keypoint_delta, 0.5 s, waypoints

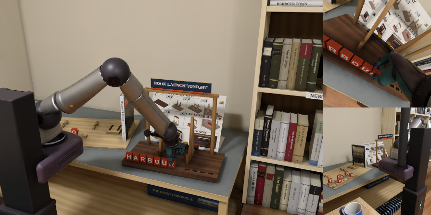R 42 740 1251, 0 100 1, 33 -1 95, 11, tips 15 32 124, 24 59 125, 6 59 125, -10 43 56, -22 42 51. Base. Camera 802, 0 36 93, 100 1 0

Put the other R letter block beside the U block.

R491466506492500479507500521t500489500i500513500m500513500r500498506l501498505 B500500500
